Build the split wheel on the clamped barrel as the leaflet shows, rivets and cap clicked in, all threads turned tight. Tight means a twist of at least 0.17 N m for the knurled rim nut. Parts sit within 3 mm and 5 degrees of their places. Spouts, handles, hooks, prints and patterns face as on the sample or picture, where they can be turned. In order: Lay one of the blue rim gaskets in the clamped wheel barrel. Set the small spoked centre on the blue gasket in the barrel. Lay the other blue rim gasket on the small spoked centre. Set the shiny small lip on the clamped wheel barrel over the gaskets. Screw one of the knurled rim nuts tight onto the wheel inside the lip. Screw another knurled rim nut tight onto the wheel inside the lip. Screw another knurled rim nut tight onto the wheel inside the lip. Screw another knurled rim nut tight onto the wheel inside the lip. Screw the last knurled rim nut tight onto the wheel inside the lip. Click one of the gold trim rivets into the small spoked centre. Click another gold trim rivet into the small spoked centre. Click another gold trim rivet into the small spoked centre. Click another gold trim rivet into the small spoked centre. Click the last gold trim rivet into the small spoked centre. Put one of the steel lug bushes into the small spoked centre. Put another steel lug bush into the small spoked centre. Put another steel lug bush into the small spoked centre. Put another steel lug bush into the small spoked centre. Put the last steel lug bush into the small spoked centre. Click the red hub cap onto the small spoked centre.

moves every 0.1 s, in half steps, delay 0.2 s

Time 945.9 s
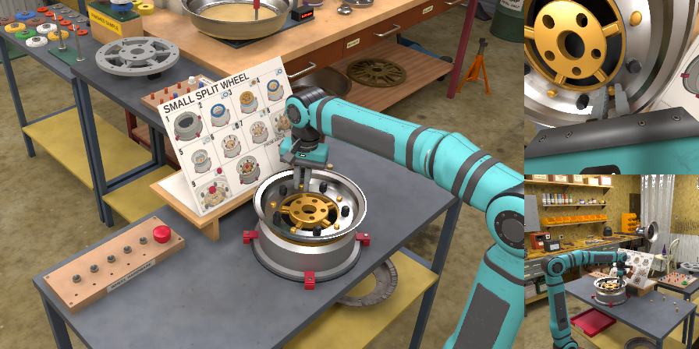C537 R529726536500600500404500528013

hold
R501498498
R501488498
R499466496
R488440489
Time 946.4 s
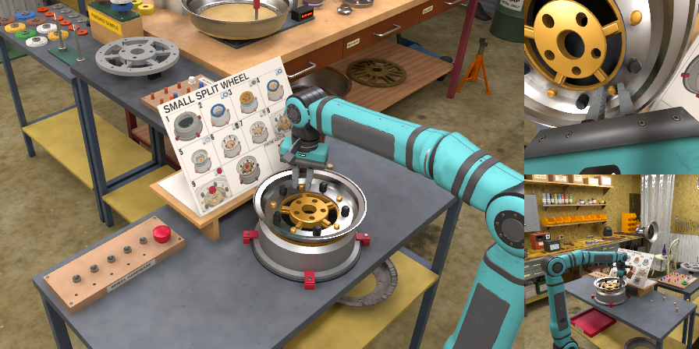C537 R529726537500600500404500528022

R470416476500496500500
R443406456500494500500
R414416434500488500500
R391436416500484500503
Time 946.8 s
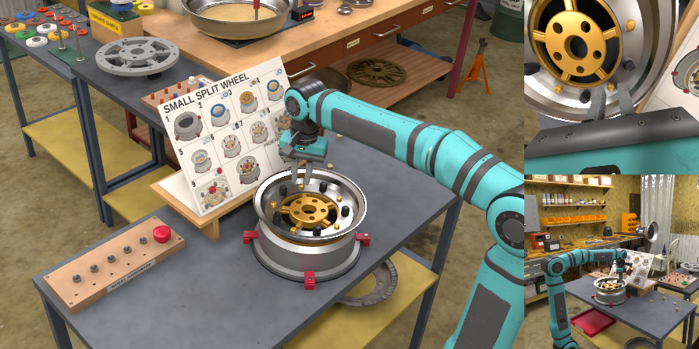C537 R526717535500600500404500528022

R377460404500478500500
R369478400498478500500
R365490400498476500500
R361496402498476500500
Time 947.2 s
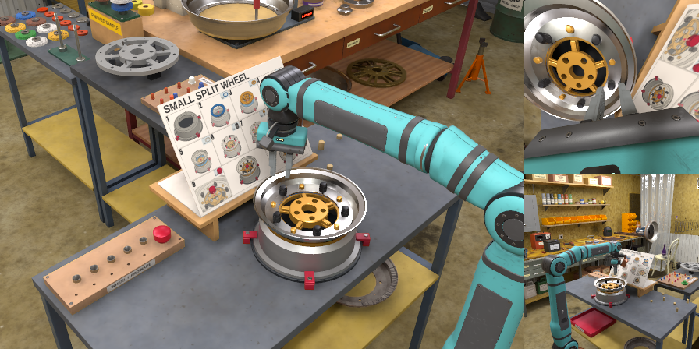C537 R512707524500600501402500521025

R357500405498476502500
R356502411498476502500
R353506415498476502500
R351508420500476502503
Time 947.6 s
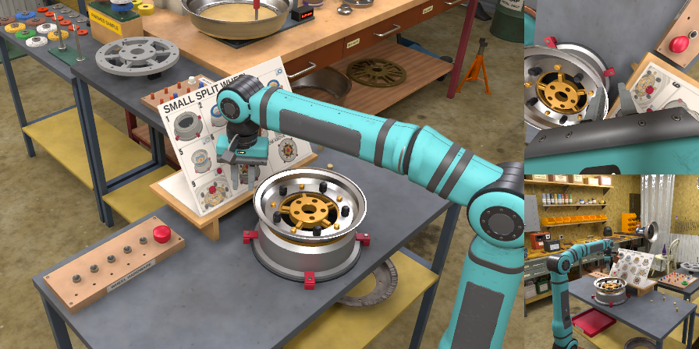C537 R490706509501600500400501507025

R349510425500476502500
R348514430500476502500
R346516437498476502500
R343520441498476502504
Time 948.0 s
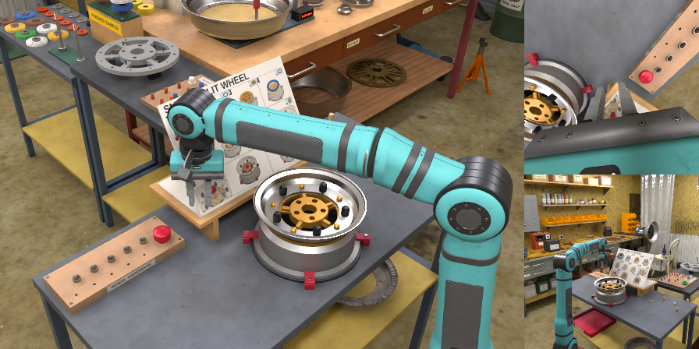C537 R463707494500600501400500492025

R342522446498476502500
R342524450500476500500
R342528454500478500500
R344538458500478500500
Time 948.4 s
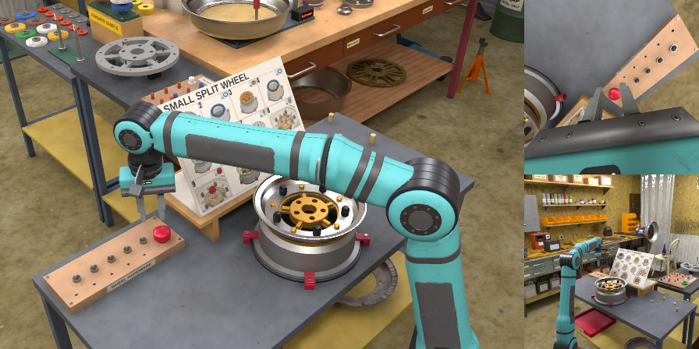C537 R437711485500600500402500479029

R351554462499478502500
R366572466499478502503
R393592473499480502500
R422600480499484502500
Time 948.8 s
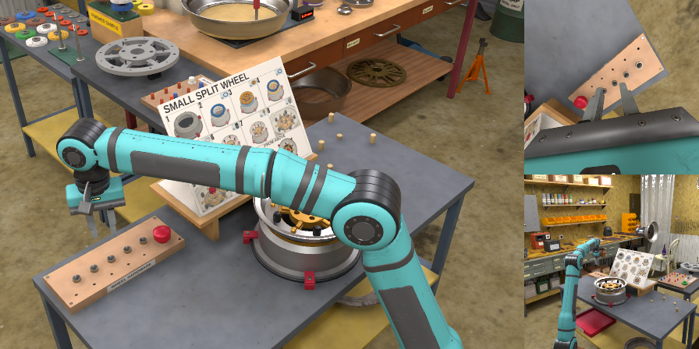C537 R412717478501600500406501467029

R456594487
R479572493
R495542498
hold
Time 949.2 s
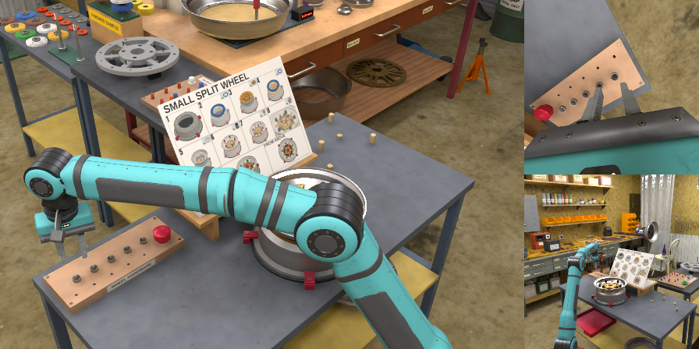C537 R399733475501600500409501459032

hold
hold
hold
R503508499
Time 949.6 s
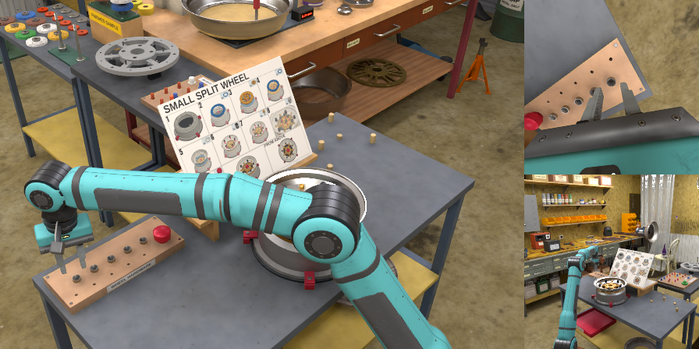C537 R398737475500600500409500459032

R503520499
R503532497
R503536497
R503536499
R503532499
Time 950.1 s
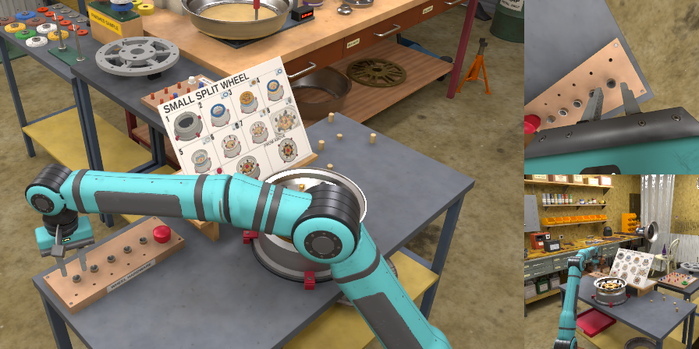C537 R398741475500600500409500459032

R503522499
R503510499
hold
hold
